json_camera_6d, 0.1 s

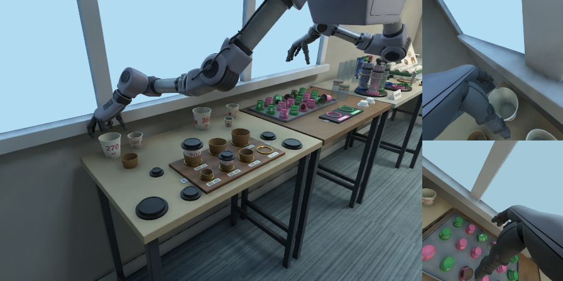R 449 -414 1391, 0 90 43, -64 -33 69, 96, tips 15 -12 123, 26 105 124, 5 106 125, -16 106 122, -40 102 103. L -379 -38 1000, -8 79 61, 90 -20 38, 96, tips 15 11 123, 26 -105 124, 5 -106 125, -11 -40 66, -27 -38 59. Base. Camera 514, 0 -90 -44
{"right": {"position": [0.449, -0.414, 1.391], "rotation": [-0.769, 0.280, -0.575, -0.639, -0.331, 0.694], "gripper": 0.096, "thumb": [0.015, -0.012, 0.123], "index": [0.026, 0.105, 0.124], "middle": [0.005, 0.106, 0.125], "ring": [-0.016, 0.106, 0.122], "little": [-0.040, 0.102, 0.103]}, "left": {"position": [-0.379, -0.038, 1.000], "rotation": [-0.420, -0.585, 0.694, 0.904, -0.202, 0.377], "gripper": 0.096, "thumb": [0.015, 0.011, 0.123], "index": [0.026, -0.105, 0.124], "middle": [0.005, -0.106, 0.125], "ring": [-0.011, -0.040, 0.066], "little": [-0.027, -0.038, 0.059]}, "base": [0.000, 0.000, 0.000]}

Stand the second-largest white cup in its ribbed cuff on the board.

{"right": {"position": [0.450, -0.414, 1.391], "rotation": [-0.769, 0.280, -0.575, -0.639, -0.330, 0.694], "gripper": 0.096, "thumb": [0.015, -0.012, 0.123], "index": [0.026, 0.105, 0.124], "middle": [0.005, 0.106, 0.125], "ring": [-0.016, 0.106, 0.122], "little": [-0.040, 0.102, 0.103]}, "left": {"position": [-0.382, -0.032, 1.005], "rotation": [-0.418, -0.585, 0.695, 0.904, -0.196, 0.379], "gripper": 0.096, "thumb": [0.015, 0.011, 0.123], "index": [0.026, -0.105, 0.124], "middle": [0.005, -0.106, 0.125], "ring": [-0.011, -0.040, 0.066], "little": [-0.027, -0.038, 0.059]}, "base": [0.000, 0.000, 0.000]}
